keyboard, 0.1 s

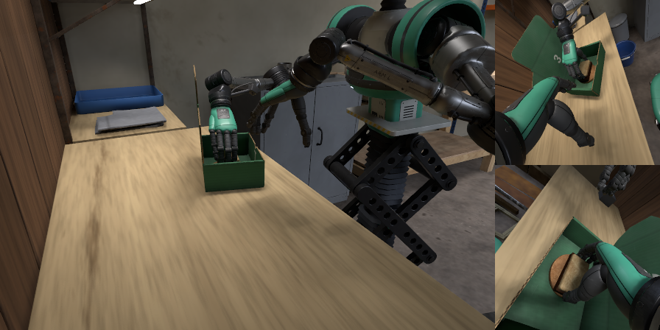R -53 350 871, 0 100 -1, 17 -1 -99, 82, tips 15 -4 124, 21 93 125, 4 94 125, -13 94 122, -27 90 109. L 78 234 699, 0 100 0, 72 0 -69, 96, tips 15 17 120, 21 -110 122, 4 -112 122, -12 -112 118, -28 -110 99. Base. Camera 1241, 0 40 92, 100 1 0

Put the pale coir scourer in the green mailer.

R> z2 middle -1 1 0 ring 0 1 0 little 0 1 -1
